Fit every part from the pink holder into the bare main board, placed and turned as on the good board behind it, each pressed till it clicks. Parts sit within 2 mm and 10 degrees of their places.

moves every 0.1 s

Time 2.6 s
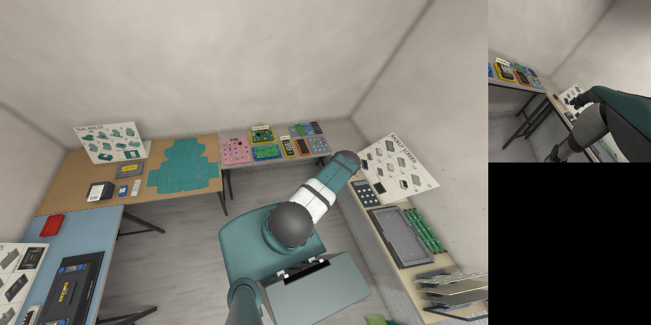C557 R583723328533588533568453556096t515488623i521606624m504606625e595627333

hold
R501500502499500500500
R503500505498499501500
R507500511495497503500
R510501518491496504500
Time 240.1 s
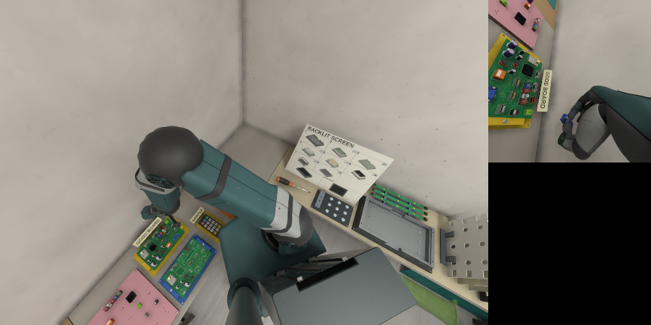C557 R405684307489591540404502471002t518533606i518557608m506544569e473554290

hold
hold
B498500502
B491500507
B481500514
B471499522
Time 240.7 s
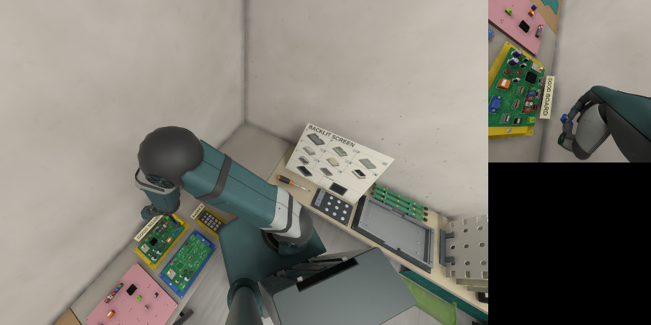C557 R405685307489591540404502471002t518533606i518557608m506544569e473554289

B461499530
B453499535
R500499499 B446498540
B440497546
B434497549
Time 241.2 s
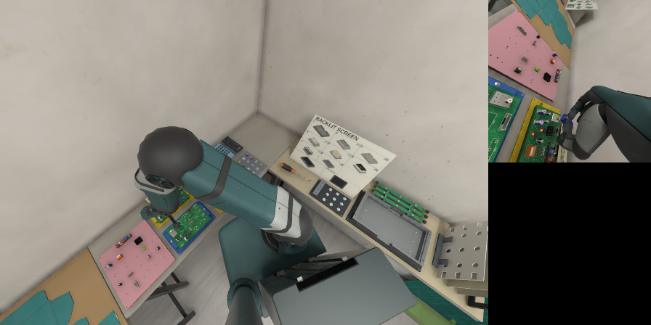C557 R405685307489591540404502470002t518533606i518557608m506544569e473554290

B431497550
B430497552
R501500500 B431497552
B432497551
B435497549
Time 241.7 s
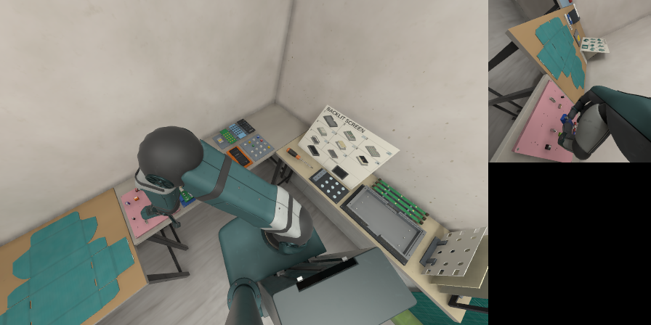C557 R405684307489591540404502470002t518533606i518557608m506544569e473554290

B440497545
B446498540
B453498533
B461499528
R500500501 B471499521
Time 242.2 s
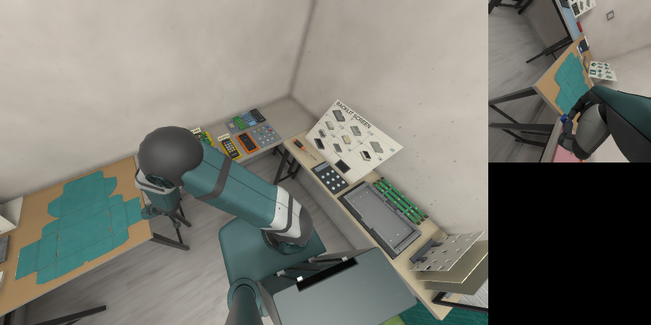C557 R405684308489591540404502470002t518533606i518557608m506544569e472554293

B481499514
B492499507
B502499505
B511499510
B521500520
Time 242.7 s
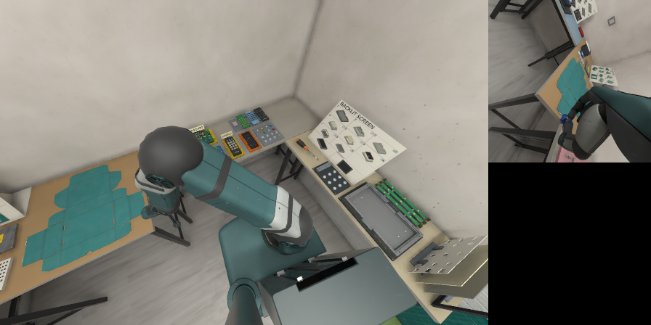C557 R405684307489591540404502471002t518533606i518557608m506544569e473554290

B531500530
B539501539
B547502546
R500500499 B554502552
B560503555
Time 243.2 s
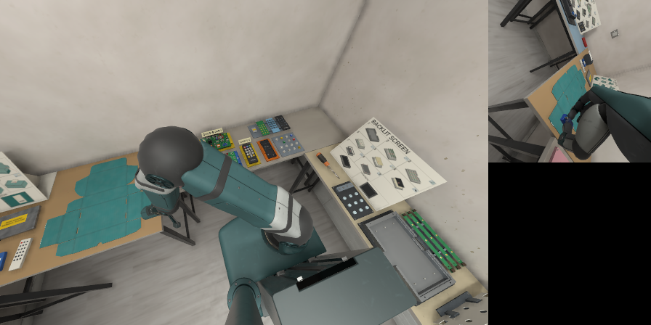C557 R405684307489591540404502470002t518533606i518557608m506544569e474554289

B564503560
B568504563
B570504565
B571505566
B571505565
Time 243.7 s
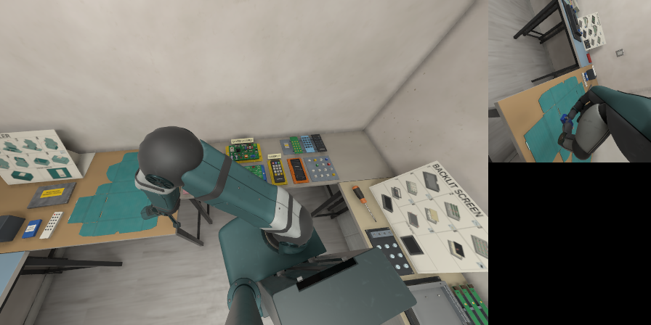C557 R405684307489591540404502470002t518533606i518557608m506544569e472554290

B568505561
B564504556
B560504552
B555503548
B548503541
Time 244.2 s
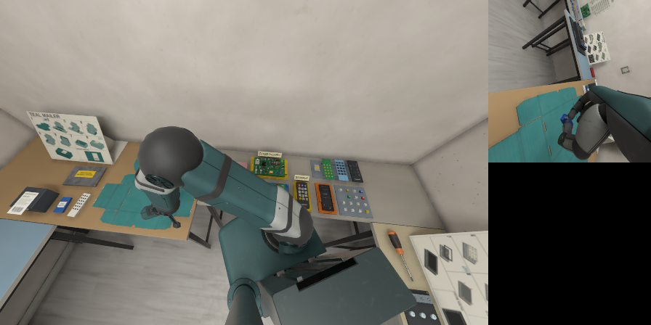C557 R405685307489591540404502470002t518533606i518557608m506544569e474554288

B540502534
B531502526
R500499500 B521501518
R501499501 B512501509
hold
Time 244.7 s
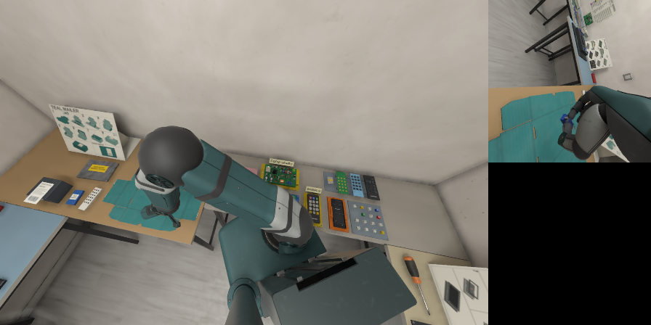C557 R405684307489591540404502471002t518533606i518557608m506544569e473554290

R501500499500500500500
R500500499
hold
hold
hold
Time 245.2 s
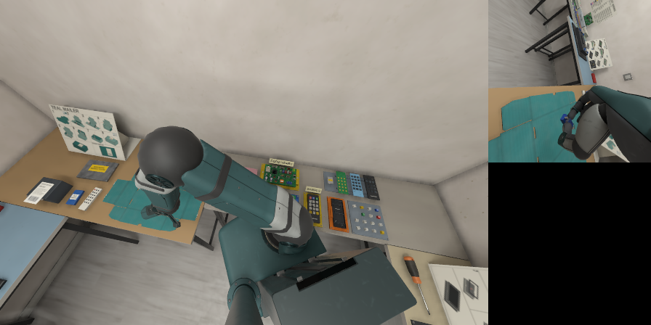C557 R405685307489591540404502471002t518533606i518557608m506544569e473554290

R503500504499502500500 B500500500
R506500509497505499500
R511499518494510498500
R517499526491516497500
R524499534489522496500
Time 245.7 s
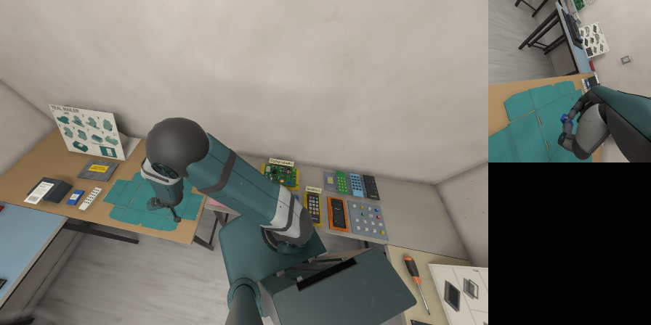C557 R410684314497594534401502485002t518533606i518557608m506544569e475553294

R531499539487526495500
R535499541486528495500
R537499542486530495500
R539500540486531496500
R541500538486532496500
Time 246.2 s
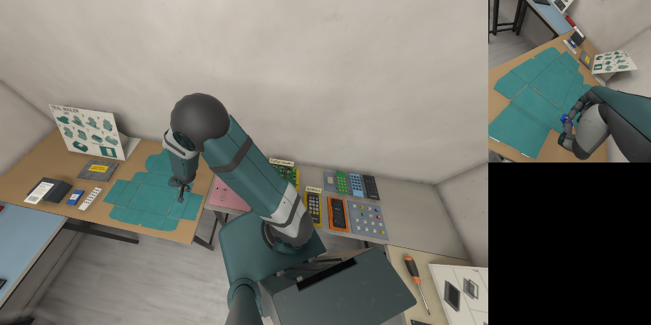C557 R428684333515599505407513534002t518533606i518557608m506544569e483550305

R543500535487532497500
R544500533487532497500
R545500530488532497500
R546500528488533497500
R547500524488533497500
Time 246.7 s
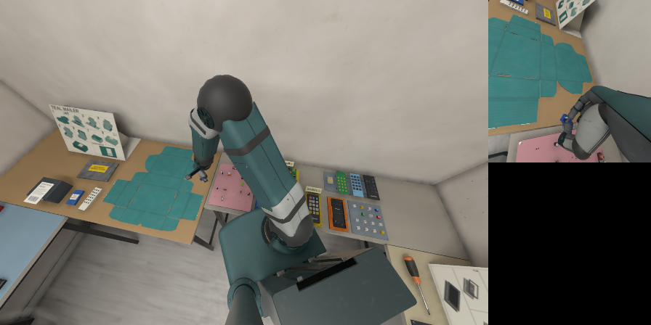C557 R450684347513595472442530576002t518533606i518557608m506544569e493548314

R547501521489533497500
R548501519489533497500
R548500517489533497500
R548500513490534497500
R548501510490534497500
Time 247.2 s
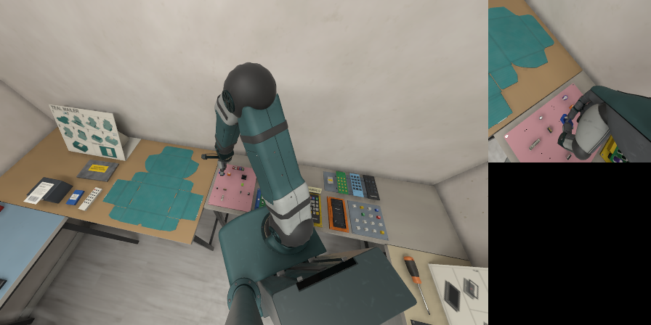C557 R476684354489586450502550586002t518533606i518557608m506544569e504546321

R548501507490534497500
R548501505490534497500
R547501501491534497500
R545501498491533497500
R544500496490533496500
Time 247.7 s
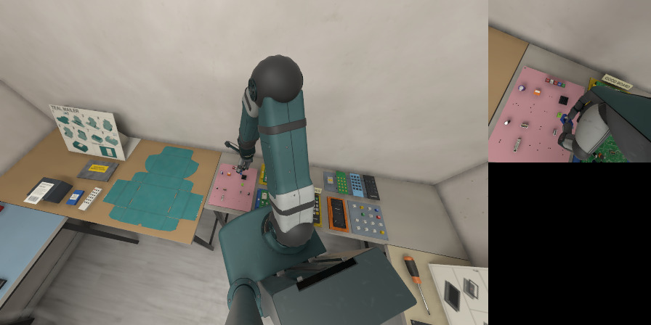C557 R499684355462579451552562559002t518533606i518557608m506544569e516545326

R542500494490534496500
R541501491491534496500
R539501488491534495500
R536500486490534495500
R534500484490534495500
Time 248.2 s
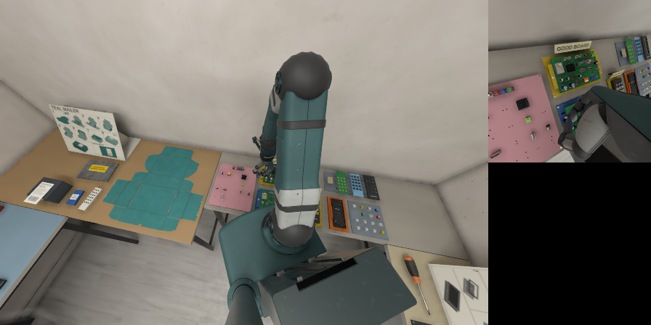C557 R521684351442575469578562505002t518533606i518557608m506544569e529545327

R532500482490533494500
R531500480490533494500
R529500479489533494500
R528500477489533494500
R526500476488532494500
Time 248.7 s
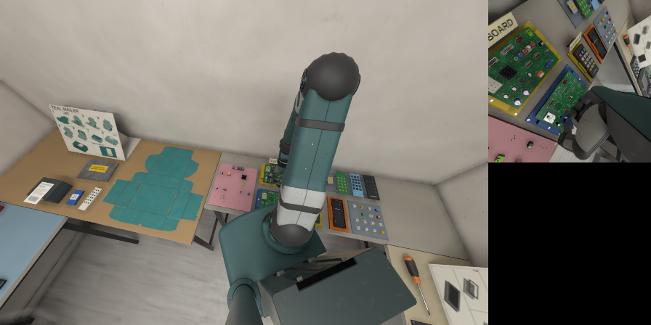C557 R538684340438578492569550447002t518533606i518557608m506544569e542545326

R524500475488532493500
R522501474488532493500
R520502473487531493500
R518508472486531494500
R517515472486530494500
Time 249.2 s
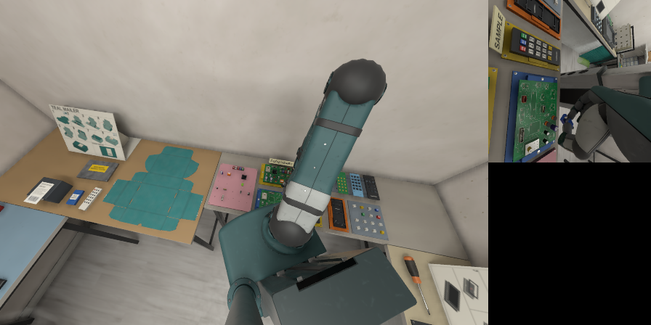C557 R551687326447585507530526408002t518533606i518557608m506544569e554547326

R515522472486529494500
R512526473486528494500
R508527476487524495500
R505525481489518496500
R503520488493512497500
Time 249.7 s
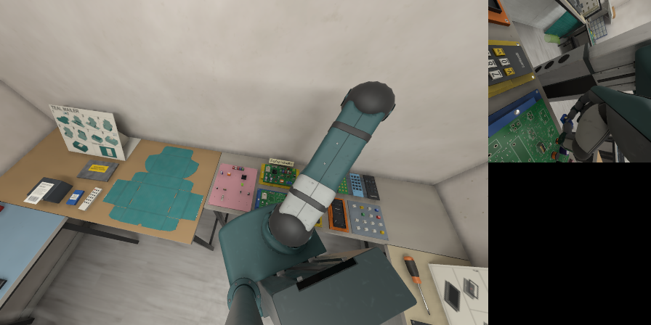C557 R556700313458590508489504401002t518533606i518557608m506544569e572561331

R501513493496507498500
R500506497498503499500
R500502499499501499500
hold
hold
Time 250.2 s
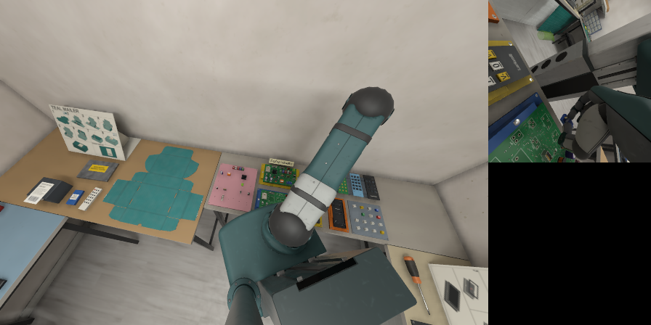C557 R557703312460591507484501401002t518533606i518557608m506544569e575565333

R500503500
R501507500501500500500
R502511500
R501514499
R500516500
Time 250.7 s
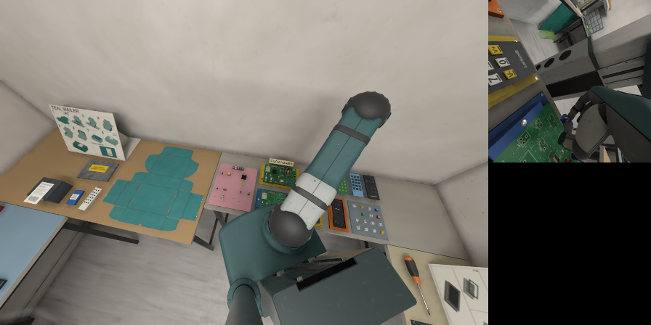C557 R557708312460591508484502401002t518533606i518557608m506544569e577569334

R500516500
R500512500
R501508500
R500504500
hold
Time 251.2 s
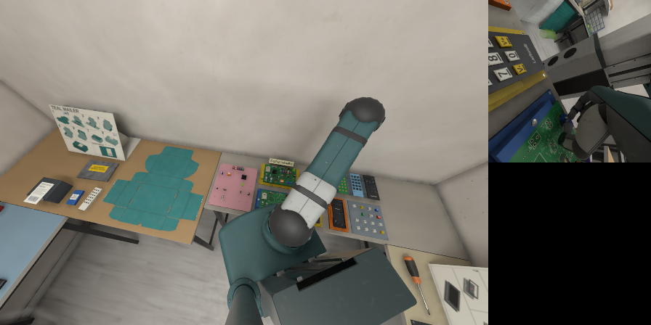C557 R557713312460591508484502401002t518533606i518557608m506544569e579574337

hold
hold
R500501499499501500500
R500502499
R500503500
R500503500
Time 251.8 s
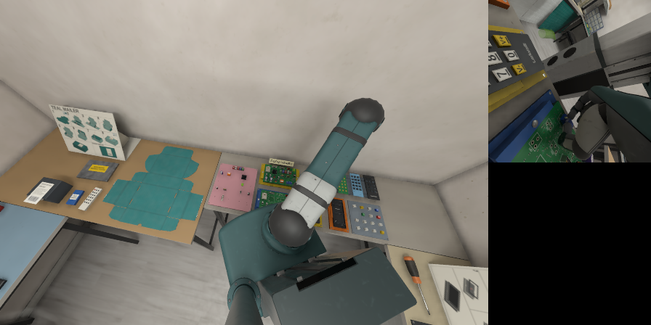C557 R557713312460591508483501401002t518533606i518557608m506544569e580575337

R500502500
R501502500
hold
hold
hold
hold
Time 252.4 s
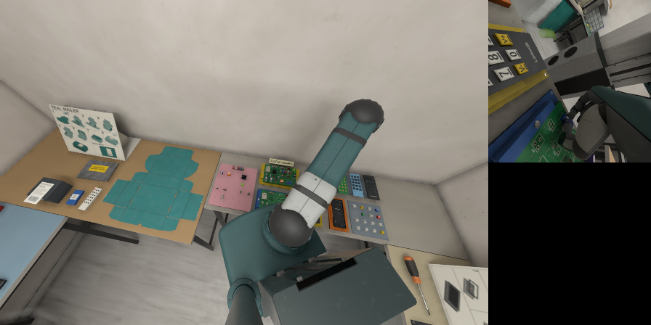C557 R557714312460591508483501401002t517533606i518558608m506544569e580576337

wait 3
Rt499500500i500498499
Rt499500500i500499500
Rt500498501i500502500
Rt500495500i499505500
hold
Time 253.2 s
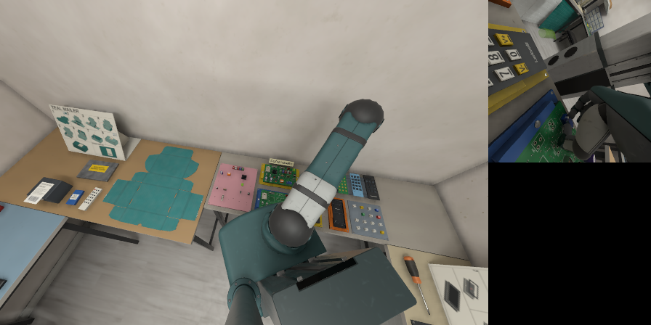C557 R557715312460591508483501401007t517531606i518560608m506544569e580576337

Rt500499500i499504500m500500501
Ri500502500m500500502
Rt501501500m500500504
R500499500m500500504
R500496500
R500494500m500500502
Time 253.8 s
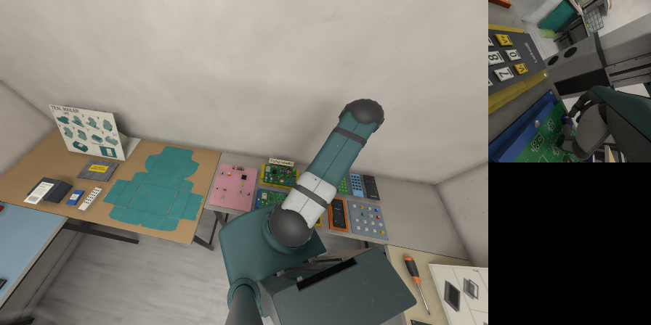C557 R557714312460591508483501401008t518530606i518563608m506543573e580576337

R500493500
R499494499
R497496498
R497498498500499500500
hold
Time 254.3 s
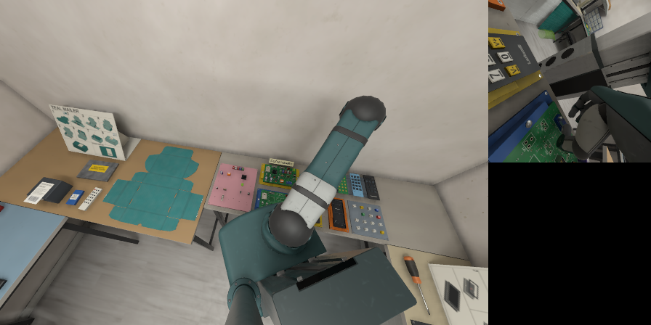C557 R557711311460591508484501401008t518530606i518563608m506543574e579573336

hold
hold
Rt500505500i501495500
hold
Ri501495500
Ri500495500
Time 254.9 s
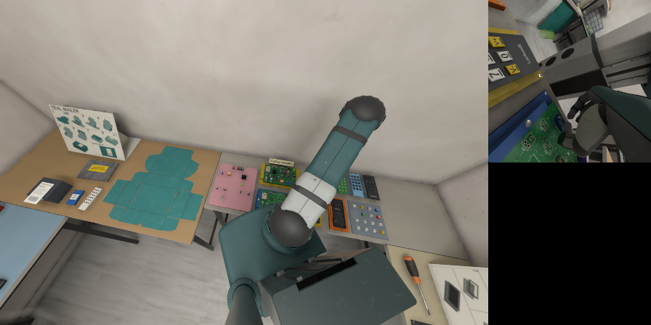C557 R556711311460591508484501401001t518535606i519558608m506543574e579573336

Rt500501500i500495500
Rt500497500i500495500
Rt500498500
Rt500503499i501496498m500500499
R500502500t500504500i501497499m499500500
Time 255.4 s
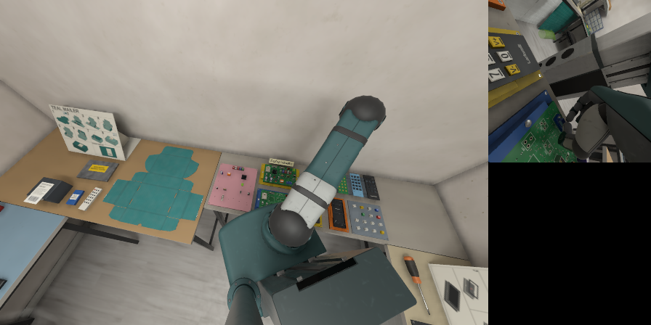C557 R556711311460591508484501401000t518535606i519552607m507543574e579573336

R500505500t500504500i500498500
R500507500t500504500m500500501
R500507501
R500507501
Rt501503501
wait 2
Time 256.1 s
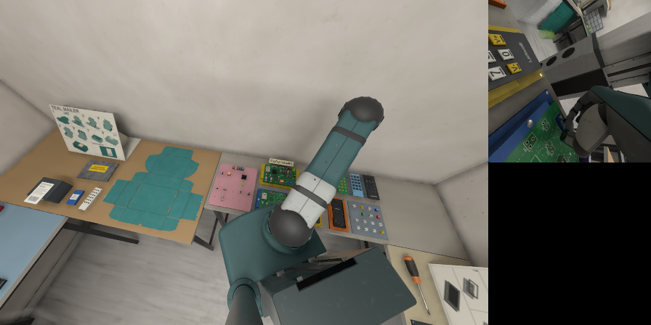C557 R556712312460591507484501401000t517540605i519551606m506543574e579574338

Rt501503501
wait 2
Rt501503499i500498500m500500499
Rt502508496i501493497m500500497
Rt502512493i502489494
Rm500500497
Rt502511494m500500497
Rm500500497
R501500501500500500500t502509495i501491496
Rt501502499i500499499m500500501
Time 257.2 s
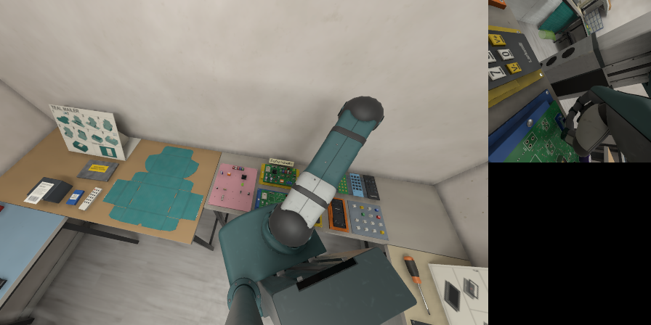C557 R556712312461592507484501401000t518541605i520551606m507543569e578574337

Rt501493501i499509501m500500505
Rt500489503i498513502
R500499499
R500496500t500491503
R500494500t500495500i499502500
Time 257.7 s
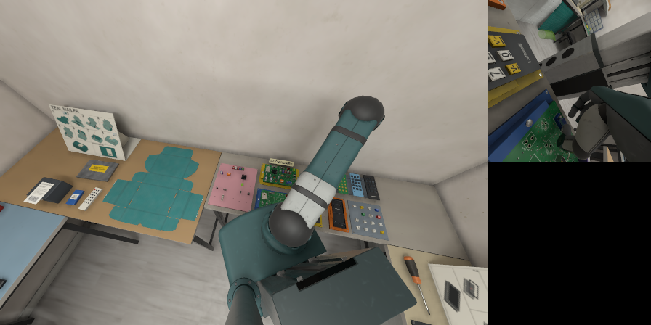C557 R556711312460592507484501401009t518530608i518563608m507543574e578574337

R500491500t500499499
R500488500t500501499
R500485500
R500484500
R500486500
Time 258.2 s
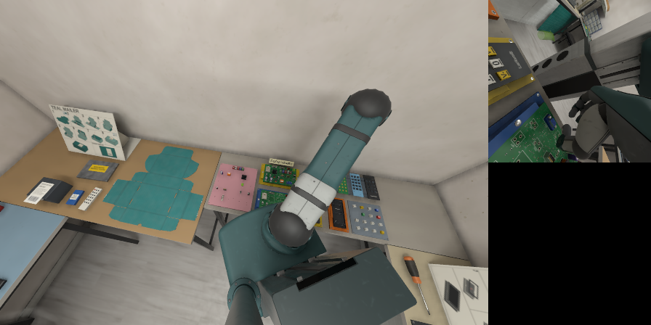C557 R556705312460592507484501401009t518530606i518564608m507543574e576567334

R500491500
hold
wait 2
Rt500500501i500501502
Rt500493509i498509511
Rt501480517i497525518
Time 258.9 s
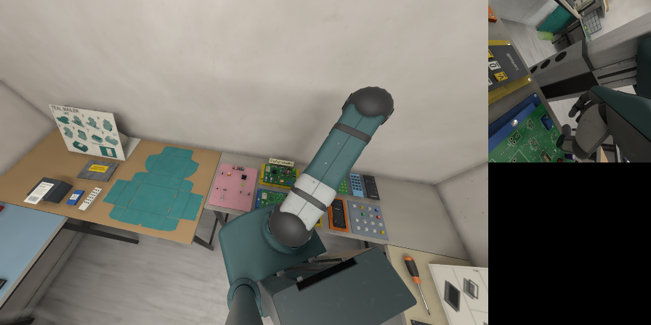C557 R556703312460591507484501401011t518529609i517566611m507543574e575565333

Rt501466516i498534514
Rt500468509i500528505
Rt498476501
Rt497489498i501508498
Rt497495499i500505499
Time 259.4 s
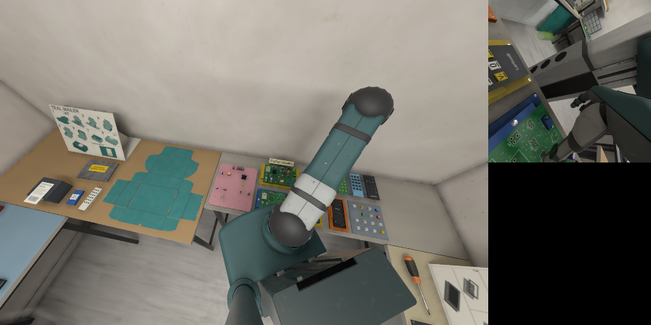C557 R556703312460591507484501401068t517490624i515602624m507543574e575565333

hold
hold
hold
hold
R498496503500497501500t500511502i500488502
R495493507500494501500t500516502i500482502
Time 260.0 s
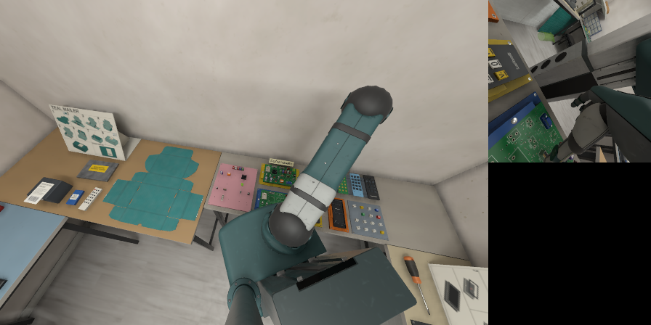C557 R556702313459591506487501401063t515493624i515599625m507543574e574564333

R489492513500489500500t500515501
R482493518500483501500t500510500i500489500
R472496524500476502500t500508499i500489499
R464498526500472502500t500512500i500489500
R456500525499469502500t500512500i500488500
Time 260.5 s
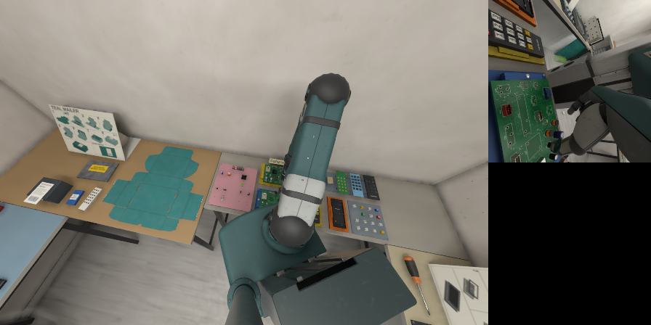C557 R542699323459591489527500404035t515512625i515579625m507543574e553562342

R451500522499468502500t500511500i500488500
R447500516499467502500t500509500i500488500
R444500509499467503500t500509500i500488500
R442500501499467503500t500510500i500495500
R441500495499467502500i500497500
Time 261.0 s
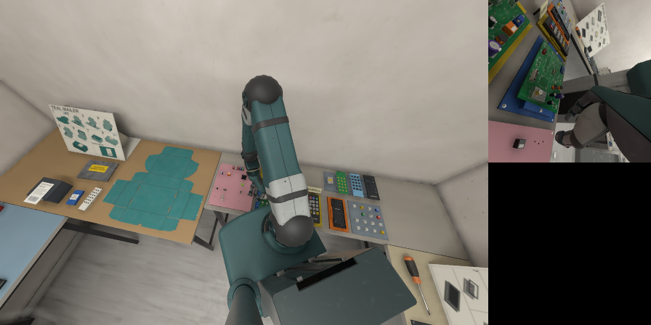C557 R512699327471589464577500437013t515526625i515564626m507543574e513564344

R440500488498467502500t501506498i501492498
R440500480498467502500t500504500i500498500
R442500472498467502500t500507498i500493498
R445500464498467501500t501515496i502487496m500500497
R450500458497468501500t500501500i500499500m499500500
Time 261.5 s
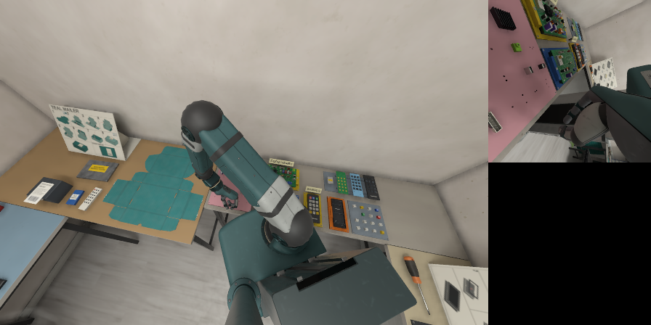C557 R481699312497587451600499493000t516538622i517552623m507543572e478567323

R456500456497470501500t501506498i501495498m500500498
R466500459498475501500t499493503i498510503m500500502
R476500464498480501500t499495502
R486500476499487501500
R492501486499492500500
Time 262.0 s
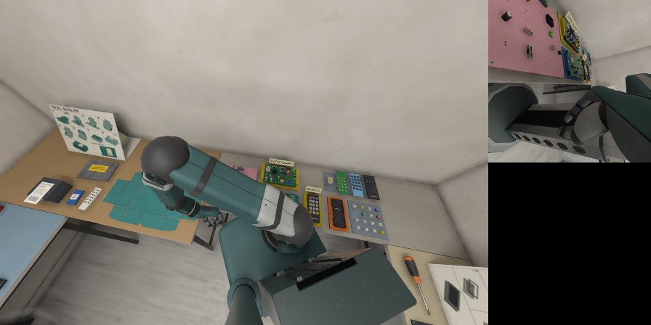C557 R468699294515586452596500529004t515533624i515561626m506543574e463569299

R497500495i500501500
hold
hold
hold
hold
hold
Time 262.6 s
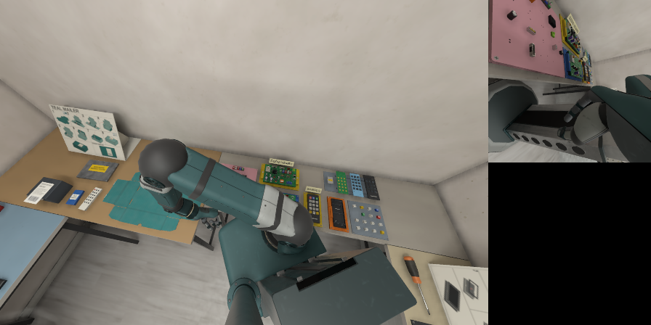C557 R467699292517586451595500532006t515532625i516561625m506544574e462569297

R500500500
R499500500
hold
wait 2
B498500495
B490500482
